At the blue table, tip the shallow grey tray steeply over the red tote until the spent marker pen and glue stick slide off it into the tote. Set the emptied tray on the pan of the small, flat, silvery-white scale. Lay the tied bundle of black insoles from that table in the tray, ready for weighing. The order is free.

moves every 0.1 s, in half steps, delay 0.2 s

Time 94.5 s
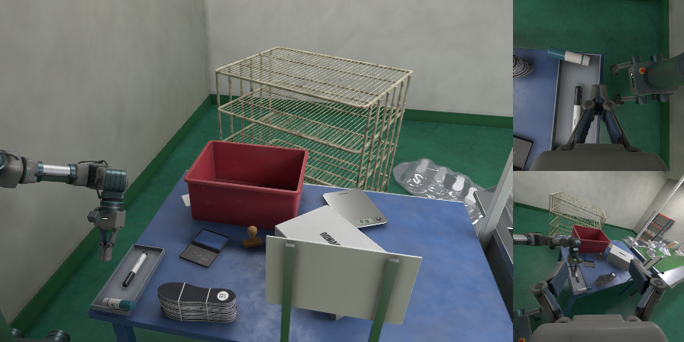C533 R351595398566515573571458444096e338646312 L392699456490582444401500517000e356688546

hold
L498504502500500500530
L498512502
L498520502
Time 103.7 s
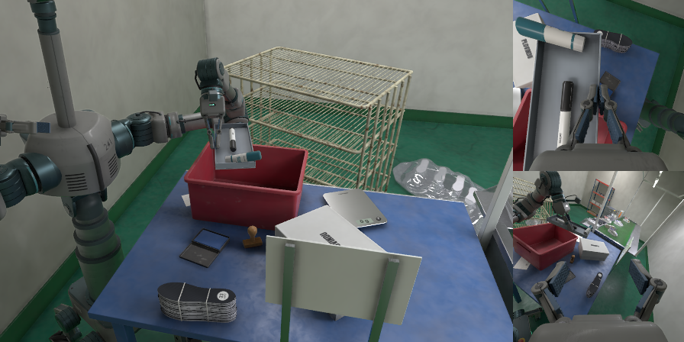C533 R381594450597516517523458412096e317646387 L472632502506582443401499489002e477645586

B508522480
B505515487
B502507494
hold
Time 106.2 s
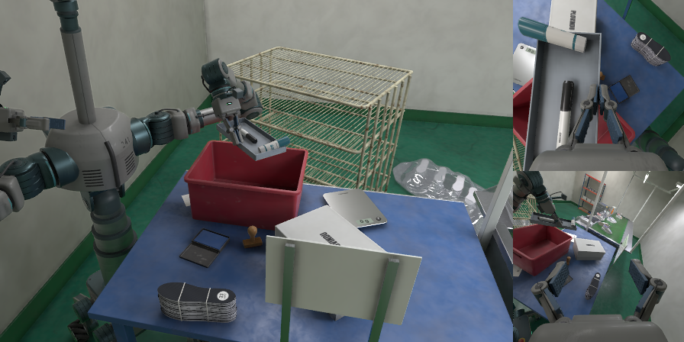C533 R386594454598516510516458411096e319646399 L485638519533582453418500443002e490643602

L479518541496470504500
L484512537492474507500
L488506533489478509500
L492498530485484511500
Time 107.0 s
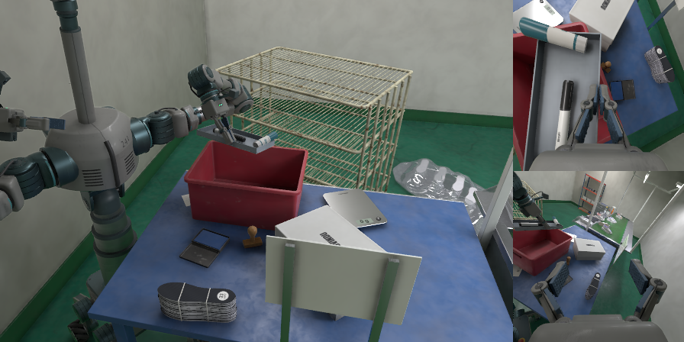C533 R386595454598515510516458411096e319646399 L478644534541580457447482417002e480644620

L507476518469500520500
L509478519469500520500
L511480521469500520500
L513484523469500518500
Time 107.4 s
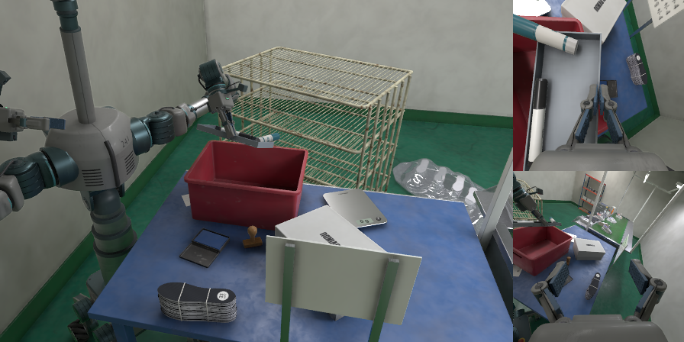C533 R386594454598515510516458411096e319646399 L480640538530574440453457423002e463645636

L514486525469500518500
L514486525469500520500
L512488525469500520500e459534517
L514492527471500520500
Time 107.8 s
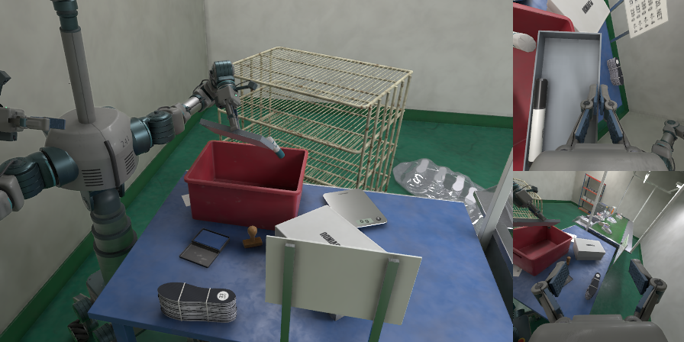C533 R386594454598516510516458411096e319646399 L482637542522562425460435435002e447649646

L514494527471500520500
L514496527471500520500
L514498529469500520500
L514502529469500520500
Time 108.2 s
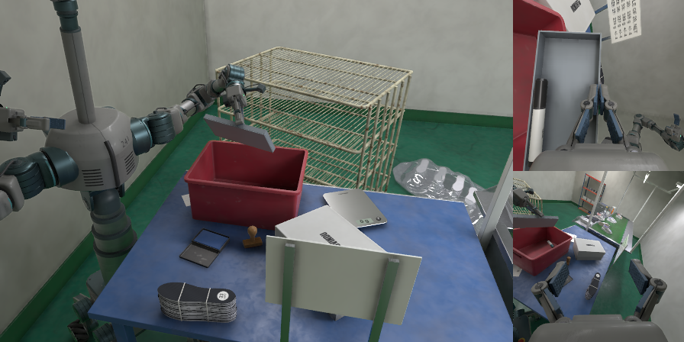C533 R386594454598516510516458411096e319646399 L486636549512542410473414456002e437656649

L516504529471500520500e480544499
L516504529471500520500
L516506529471500520500
L516510529469498520500
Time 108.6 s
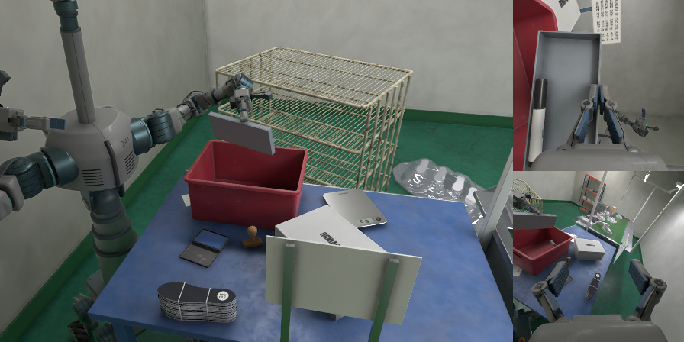C533 R386594454598516510516458411096e319646399 L490637556508520402487403479002e431665650

L516512527469498520500
L514516527469500520500
L514518527471500520500e487552485
L514518527471500520500e487552483
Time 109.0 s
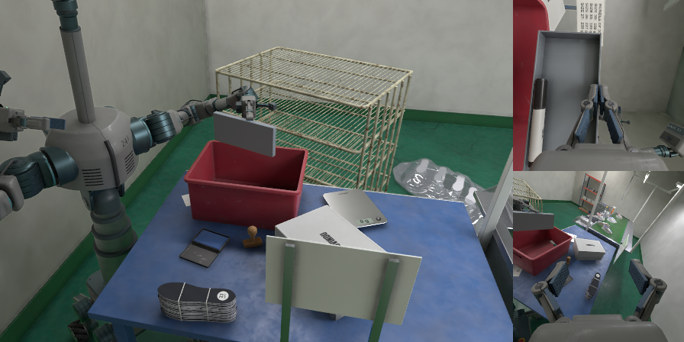C533 R386595454598516510516458411096e319646399 L495640562507497400502400503002e426675649

L512518525471500518500
L511516521475500514500
L507512516481500513500
L503506512487500509500
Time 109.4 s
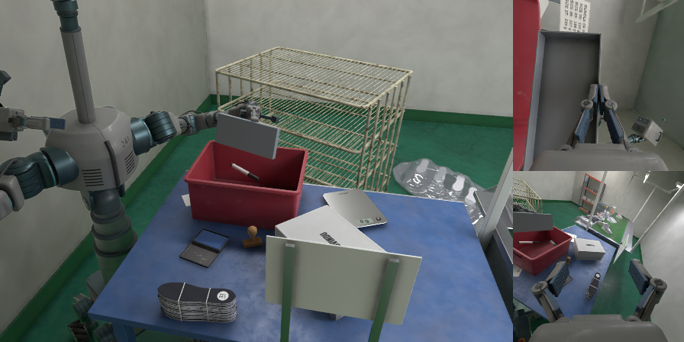C533 R387594454598516510516458411096e319646399 L498645568509474404516405527002e422686645

L502502506494500506500
hold
hold
hold
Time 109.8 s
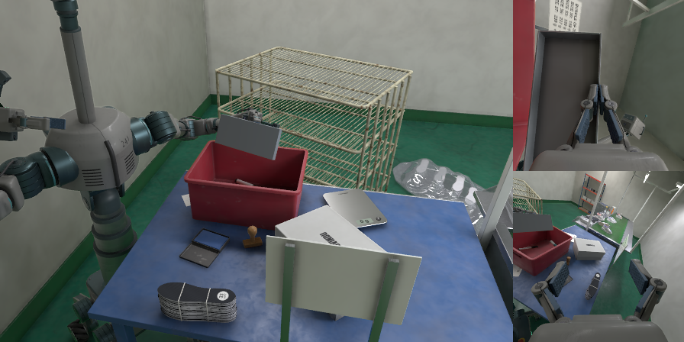C533 R386594454598516510515458411096e319646399 L500648571511465407523410537002e421690644

hold
L496496500498500500500
L496494500
hold
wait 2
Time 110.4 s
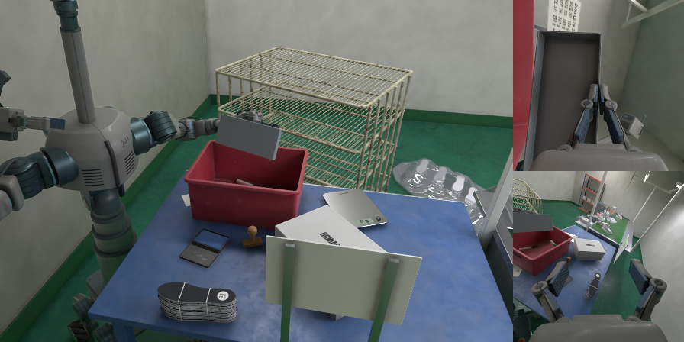C533 R386595454598516510515458411096e319646399 L500647571511464407523410538002e421690643

L504496500504500498500
L512494499506498498500
L526492500512496499500
L542490501518496497500
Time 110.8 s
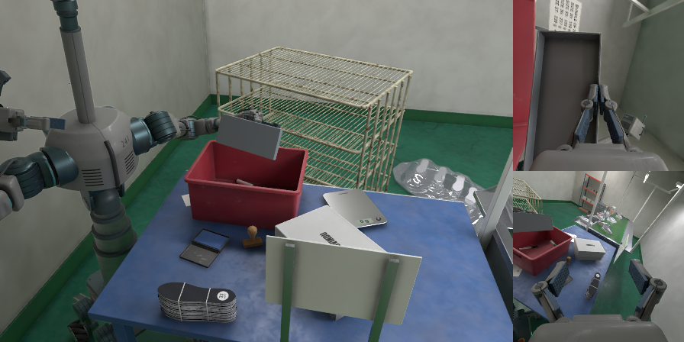C533 R386594454598516510515458411096e319646399 L501647571511466407522409536002e421689644

L558488502524494496500
L570486500530492494500e562444506
L576484501534490494500
L580482501534490494500
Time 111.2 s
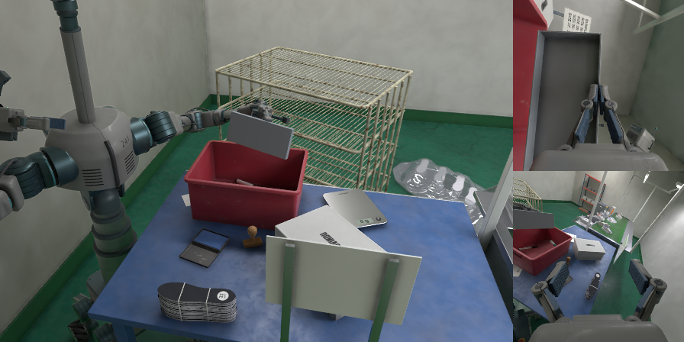C533 R386594454598515510515458411096e319646399 L512646572514481403519404522002e430681646

L580482501535490492500
L580484501535490492500
L582484503534490494500
L582482503534488494500
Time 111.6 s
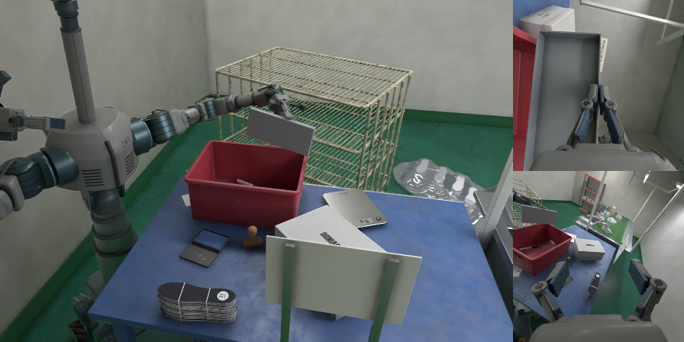C533 R387594455598515510515458411096e319646399 L530643572519506402514401496002e445666645

L580482501535488492500
L580484501537490492500
L576492497537490492500
L573500491537488492500
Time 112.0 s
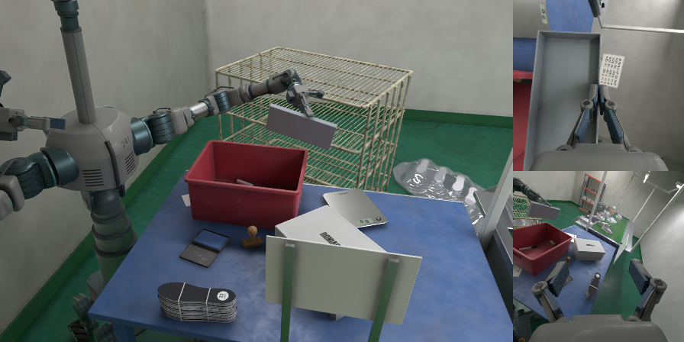C533 R387594454598515510515458411096e319646399 L546640573525528407512404475002e460655639

L567508484535488492500
L562514478535490492500
L556524471537490492500
L552534465537490490500
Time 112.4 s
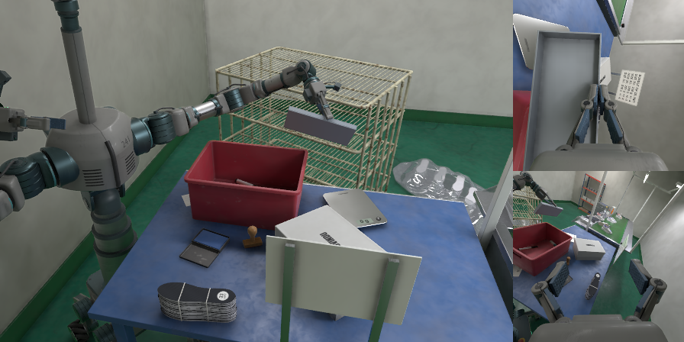C533 R387594454598516510515458411096e318646399 L565642571534553422510415448002e474648627

L549542461537490490500
L545546457537490492500e531484448
Re498502500 L545546455537490492500e532482444
L543546457537490492500
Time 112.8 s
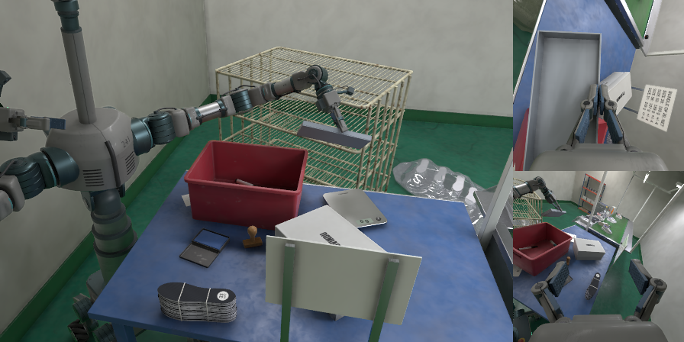C533 R387595454598516510515458411096e318646399 L577651563541570441511432427002e483645615

L545546457537490492500
L545548455537490492500
L543548457535492490500
L539548458533492490500
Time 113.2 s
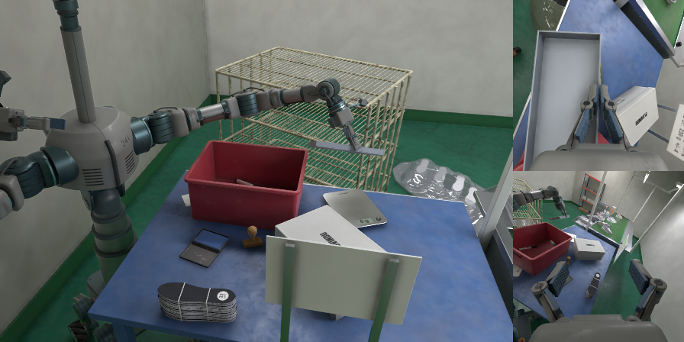C533 R387595454598516510515458411096e318646399 L587661554546580462514451414002e490642602

L533550460531492492500
L526554464528492494500
L518562467526494494500
L510564471522494493500
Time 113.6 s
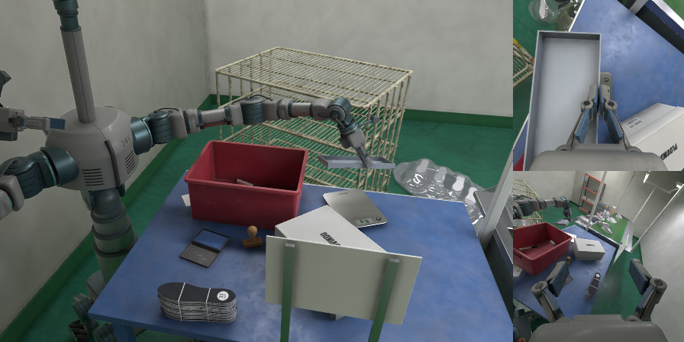C533 R386594454598516510515458411096e318646399 L597675544552585488518475405002e495642585

L502570474518496495500
L495572478516496497500
L489574479514498497500
L487570483512498497500
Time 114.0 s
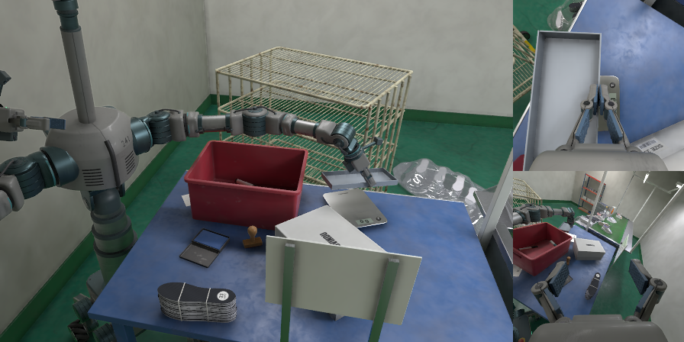C533 R386595454598516510515458411096e318646399 L600691538554584504521490403002e497646572

L487560485508498499500
L489546489506498500500
L490526493504498498500
L492514497504500498500
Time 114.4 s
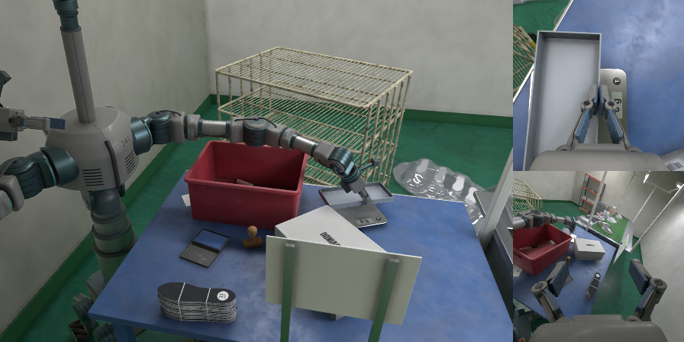C533 R387595454598516510515458411096e318646399 L598706534555582512523498403002e498653566

hold
L496496500
hold
hold
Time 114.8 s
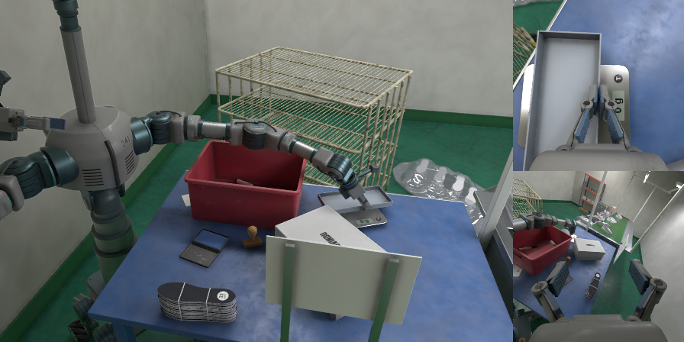C533 R386594454598516510515458411096e318646399 L598710533556582514523500403002e497655565

hold
hold
L494494502
hold
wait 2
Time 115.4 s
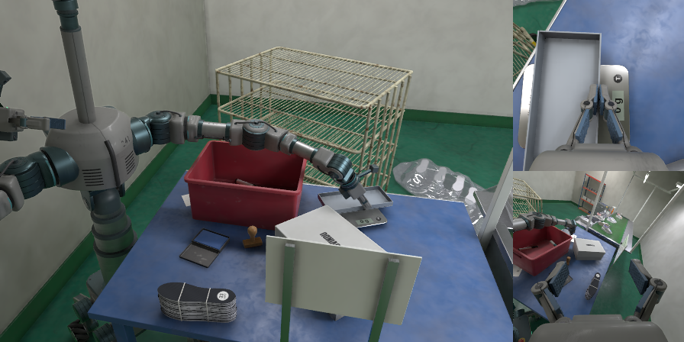C533 R386595454598516510515458411096e318646399 L598710533556582514523500403002e497655564

L494496502500498500500
L494498504
L494500506500496500500
L494500508500494500500
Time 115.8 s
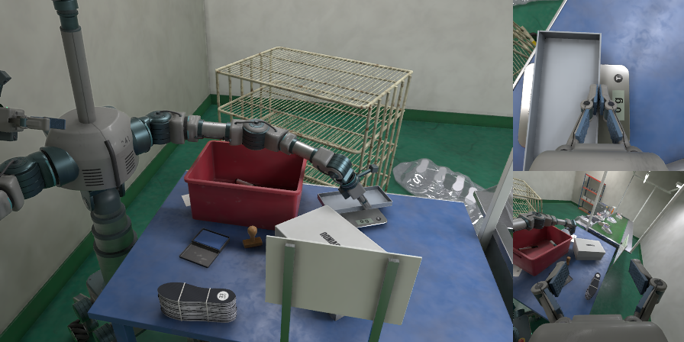C533 R386595454598516510515458411096e318646399 L598710533556582514524500403002e497655565

L492502507502494500500
L492502507502494500500
L494502506
L494502506500496500500
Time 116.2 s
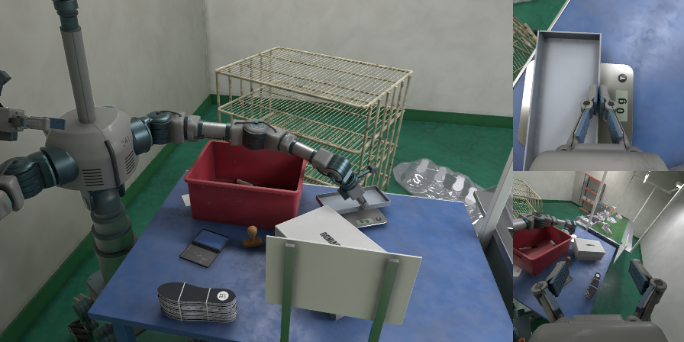C533 R386595454598516510515458411096e318646399 L597711535555582516528501404002e497656565

L494504504
L494504502
L496504502
L496504502
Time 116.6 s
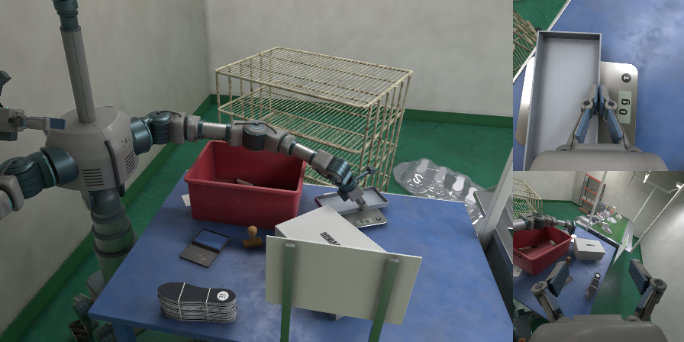C533 R386595454598516510515458411096e318646399 L596713535554582518530500405002e497656565

L496504500
L496494502
hold
hold
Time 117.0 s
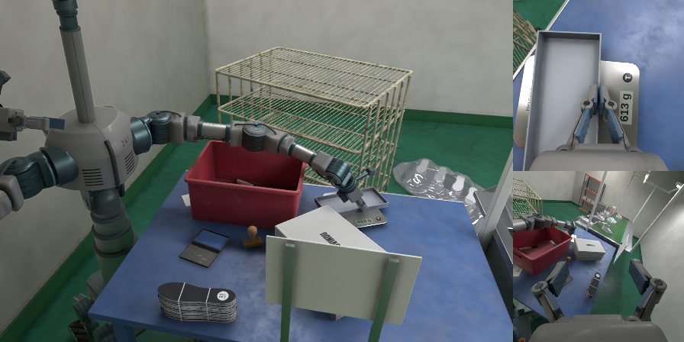C533 R386594454598515510515458411096e318646399 L596714536554582518530500405002e497657564

L496494500
hold
hold
L496496500500500500518
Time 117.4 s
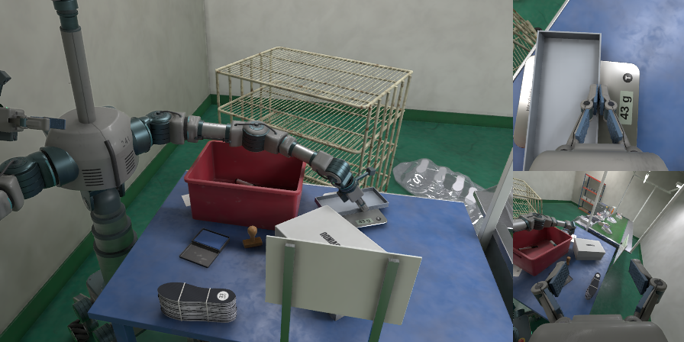C533 R386595454598516510515458411096e318646399 L597714536554582518530500405002e497657565

hold
hold
hold
L496494502
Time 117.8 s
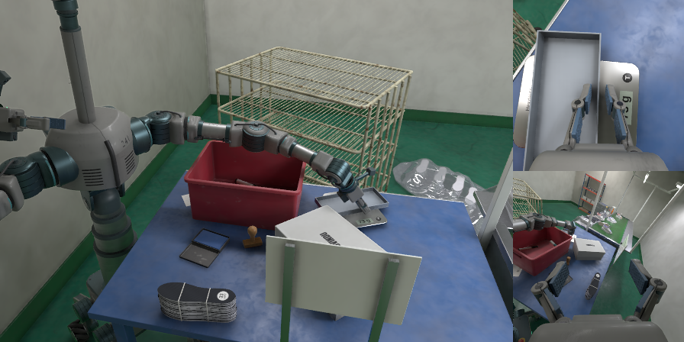C533 R386594454598516510515458411096e318646399 L597714535554582518530500405024e497657564

L496478502
L494458500
L488432495500500498500
L481412489500500498505
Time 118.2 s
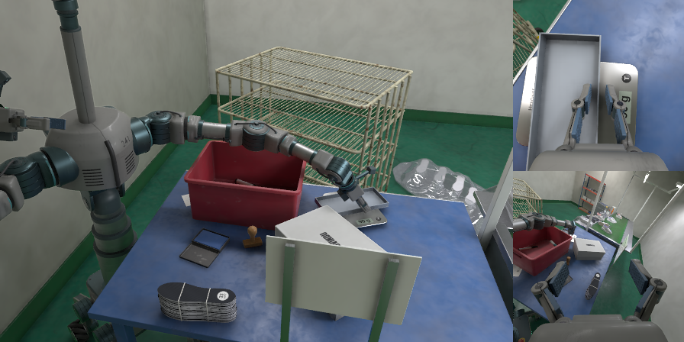C533 R387595454598516510515458411096e318646399 L597713535554582518530501405024e497656565

L464414468500504500500
L445430448500506500506
L434438438500506498500
L430444435500506498504
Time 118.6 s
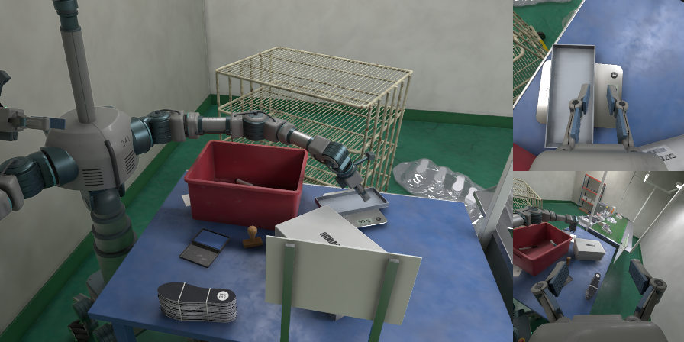C533 R386594454598515510515458411096e318646399 L591695530555582516528500404031e498649570

L424452433500506500500
L422460433500506500504
L420470435500508500500
L416476435500508500504e499482478
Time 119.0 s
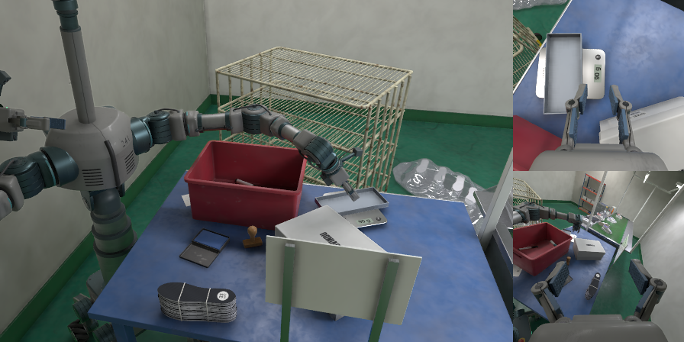C533 R386595454598516510515458411096e318646399 L576684515557581514524500403040e497644572

L414486436500506500500
L410494438500506498504
L406500436500508500500
L408504438500508500504
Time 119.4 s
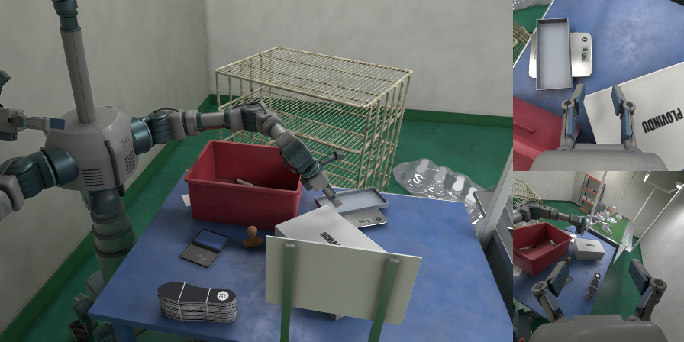C533 R386595454598515510515458411096e318646399 L561680503559580511519499402046e497641570

L406506438500506500500
L406504440500506500504
L408504438500508500500e493498445
L408504438500508500504e490494437
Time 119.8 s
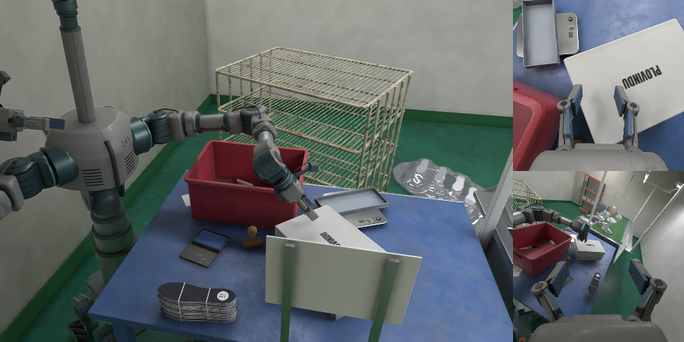C533 R386595454598516510515458411096e318646399 L539681486561579507513499401056e497641563

L408502440500506500500
L408502440500506500504
L407504442500508500500
L407504442500508498503
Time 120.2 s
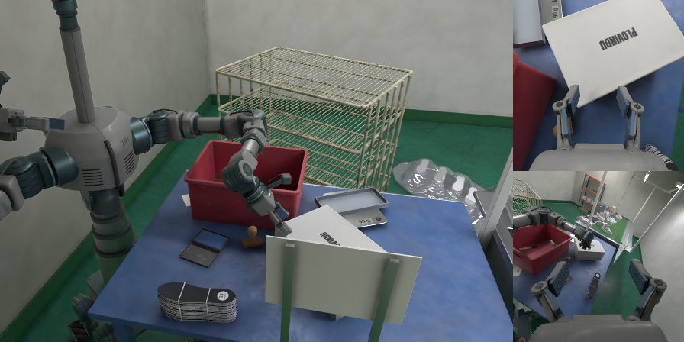C533 R386595454598515510515458411096e318646399 L519682472562579504508499400065e495640551

L409504442500506498500e471494426
L411502442500506500505e463478423
L411502442500508500500e457470425
L409502442500508500503e451468427
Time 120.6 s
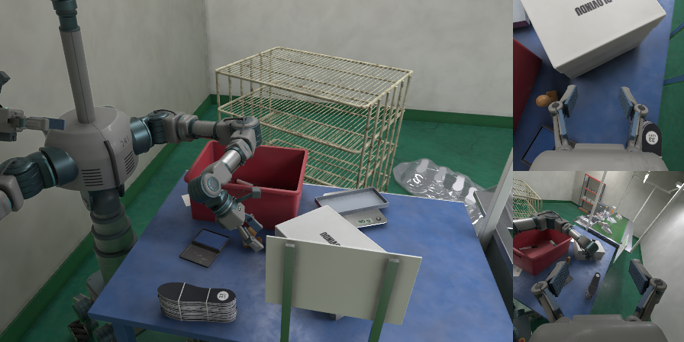C533 R386595454598515510515458411096e318646399 L499684458563578501503500400072e491639535

L409502442498508500500e447484424
L409502442498508498504e444496428
L409504442500508498500e434488428
L411506446500508500500e432488434
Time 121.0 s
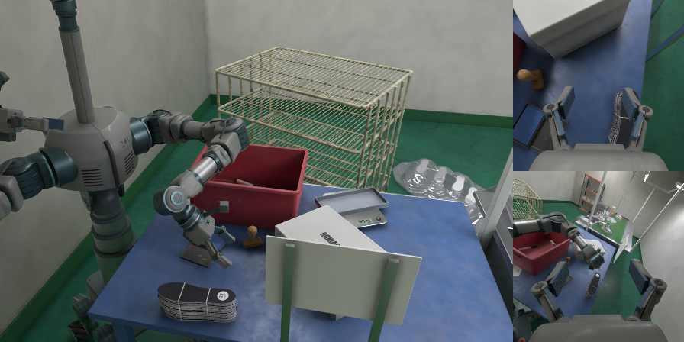C533 R386595454598515510515458411096e318646399 L479685443564577498497500400080e480633519

L415514457498508500500
L422522469498506500500
L439526482500506500500
L458520491
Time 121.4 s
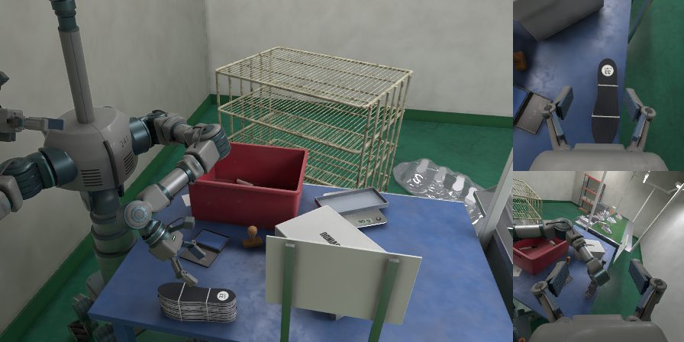C533 R386595454598515510515458411096e318645399 L460688431564576494491500400083e467632504

L478510499498502500500
L494502502498502500500
hold
hold
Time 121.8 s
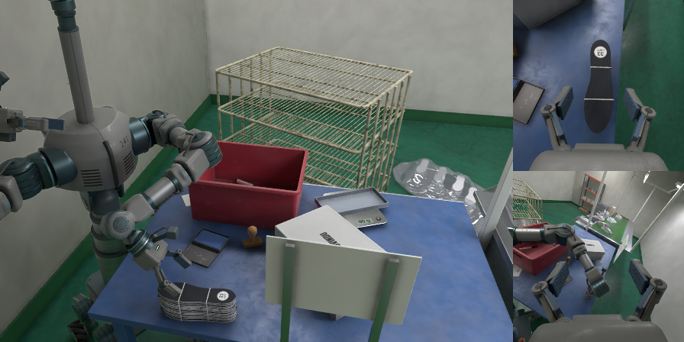C533 R386595454598515510515458411096e318645399 L452692429564576493489500401083e461635498

hold
L500496504
L502500502
L506508500
L510522499
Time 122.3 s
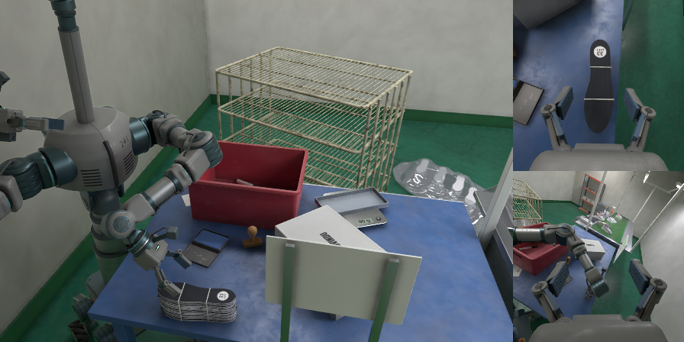C533 R386595454598515510515458411096e318645399 L452692429564576492489500401083e461635499

L514538495500498500500
L516546495
L516546497
L514542499
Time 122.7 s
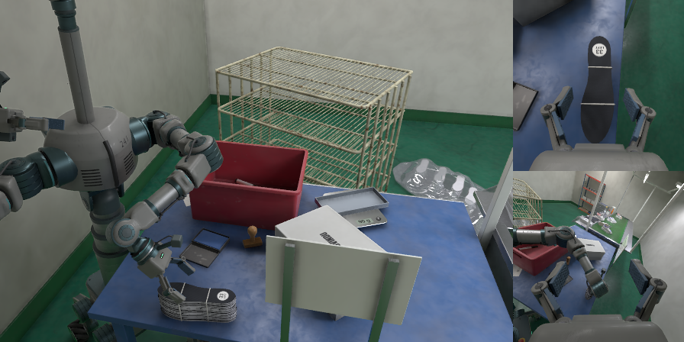C533 R386595454598515510515458411096e318645399 L454697428564576493489500401083e461638498

L512536501
L508530503
L506520502
L504510502
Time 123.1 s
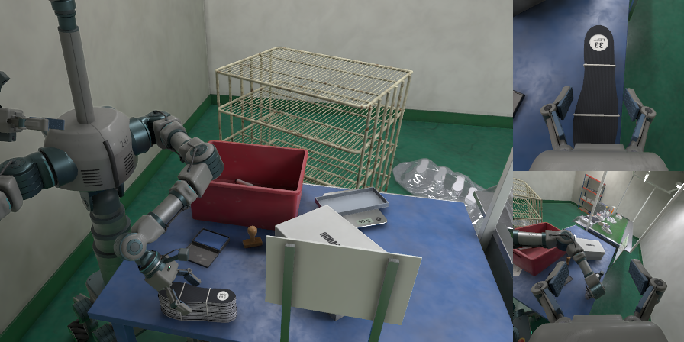C533 R386595454598515510515458411096e318645399 L458709427564576493490500401083e461644497

hold
hold
L500496502500500500460
L500496502500500500460
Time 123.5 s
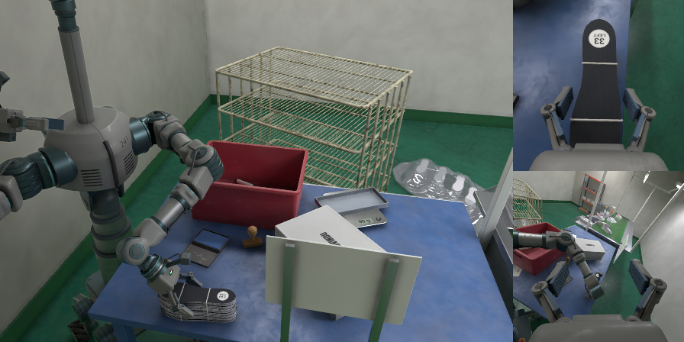C533 R386595454598515510515458411096e318645399 L459711427565576493490500401083e461646497

L500498504500500500460
L500498504500500500461
hold
hold
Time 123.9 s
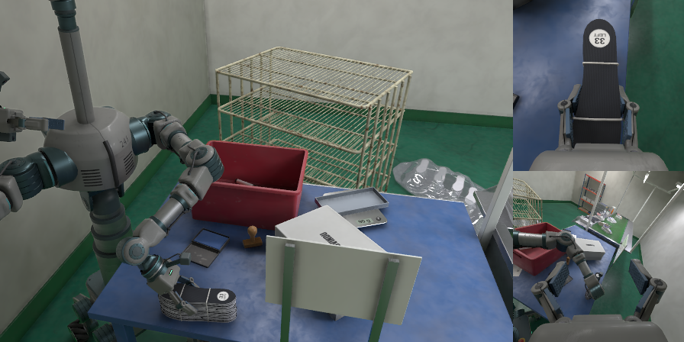C533 R386595454598515510515458411096e318645399 L459711427565576493490500401053e461646497

L502498502
L502490502
L502480502
L502458502
